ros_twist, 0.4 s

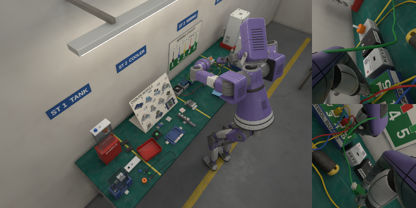R 481 -247 105, 16 -33 -93, 91 42 0, 4, tips 15 33 124, 16 59 126, 7 45 63, -10 43 57. L 592 -98 78, 42 23 -88, -50 87 -2, 0, tips 12 -41 126, 17 -49 125, 6 -45 63, -10 -43 56. Base. Camera -485 1110 1454, 53 -34 -78, -55 -83 -1

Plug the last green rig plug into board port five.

right_twist: {linear: {x: 0.000, y: 0.000, z: 0.000}, angular: {x: 0.00, y: 0.00, z: 0.00}}
right_gripper: {position: 0.000}
right_thumb: {thumb_x: 0.000, thumb_y: 0.000, thumb_z: 0.000}
right_index: {index_x: 0.000, index_y: 0.000, index_z: 0.000}
right_middle: {middle_x: 0.000, middle_y: 0.000, middle_z: 0.000}
right_ring: {ring_x: 0.000, ring_y: 0.000, ring_z: 0.000}
left_twist: {linear: {x: 0.000, y: -0.001, z: 0.027}, angular: {x: 0.00, y: 0.00, z: 0.00}}
left_gripper: {position: 0.001}
left_thumb: {thumb_x: -0.005, thumb_y: 0.081, thumb_z: 0.019}
left_index: {index_x: -0.014, index_y: -0.080, index_z: 0.025}
left_middle: {middle_x: 0.000, middle_y: 0.001, middle_z: 0.018}
left_ring: {ring_x: 0.000, ring_y: 0.003, ring_z: 0.015}
cmd_vel: {linear: {x: 0.000, y: 0.000}, angular: {z: 0.000}}
